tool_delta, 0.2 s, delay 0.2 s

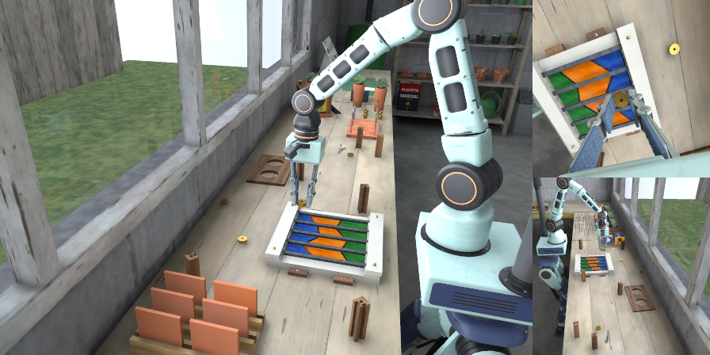R 107 554 1020, -1 100 0, -95 -1 32, 26. Base. Camera 708, 0 43 90, 100 -1 0

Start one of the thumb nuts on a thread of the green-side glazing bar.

R411422503501499478492 B500500500
